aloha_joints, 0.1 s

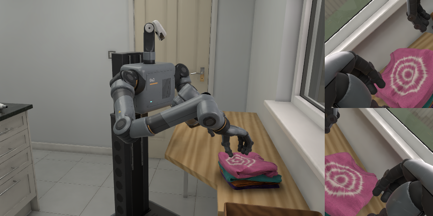R joints 40 41 -15 90 81 -77 -35, 654 -175 185, 10 19 -98, 42 88 21, 30, tips 17 24 123, 26 70 124, 6 70 124, -15 70 121. L joints 35 -5 -50 102 -27 -115 68, 509 -52 189, 19 8 -98, -90 -39 -20, 30, tips 16 -23 124, 26 -70 125, 6 -70 125, -15 -70 121. Torso joints 639. Base. Camera 1065 -1096 614, -62 74 -26, 76 64 0
[0.606, -0.092, -0.870, 1.778, -0.476, -2.005, 1.188, 0.31, 0.016, -0.023, 0.124, 0.026, -0.070, 0.125, 0.006, -0.070, 0.125, -0.015, -0.070, 0.121, 0.702, 0.707, -0.253, 1.566, 1.410, -1.338, -0.617, 0.31, 0.017, 0.024, 0.123, 0.026, 0.070, 0.124, 0.006, 0.070, 0.124, -0.015, 0.070, 0.121, 0.639, 0.000, 0.000, 0.000]

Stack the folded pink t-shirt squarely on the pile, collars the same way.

[0.577, -0.148, -0.816, 1.773, -0.508, -2.001, 1.128, 0.31, 0.017, -0.023, 0.124, 0.025, -0.069, 0.125, 0.006, -0.070, 0.125, -0.014, -0.070, 0.121, 0.734, 0.714, -0.278, 1.552, 1.394, -1.364, -0.598, 0.31, 0.017, 0.024, 0.123, 0.025, 0.069, 0.124, 0.006, 0.069, 0.124, -0.014, 0.069, 0.121, 0.640, 0.000, 0.000, 0.000]
